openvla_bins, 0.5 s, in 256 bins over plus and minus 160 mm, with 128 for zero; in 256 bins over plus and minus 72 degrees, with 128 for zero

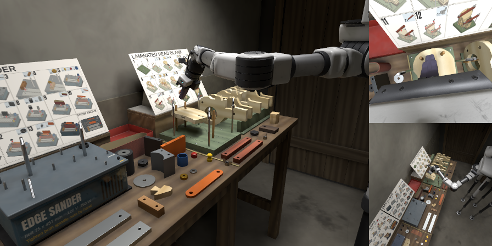R -11 -121 1125, -34 64 69, 63 -39 67, 0. Base. Camera 1248, -2 -94 -33

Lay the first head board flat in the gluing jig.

126 167 151 122 126 135 0 128 128 128
